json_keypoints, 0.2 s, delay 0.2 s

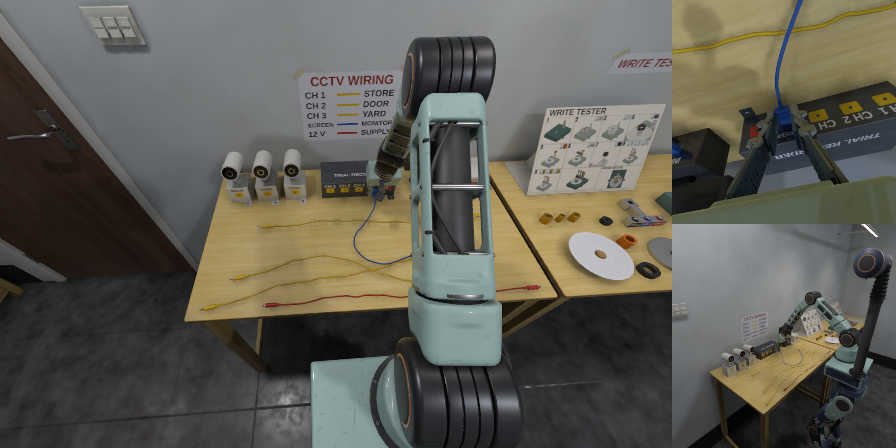R 668 -56 58, 42 0 -91, 1 100 0, 20. Base. Camera -6 130 738, 62 -4 -78, -7 -100 0
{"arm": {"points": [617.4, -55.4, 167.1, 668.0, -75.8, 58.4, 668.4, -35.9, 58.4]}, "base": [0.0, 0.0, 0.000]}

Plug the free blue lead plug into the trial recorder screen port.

{"arm": {"points": [627.3, -55.1, 167.6, 679.2, -65.7, 59.4, 679.4, -45.7, 59.5]}, "base": [0.1, 0.0, 0.000]}
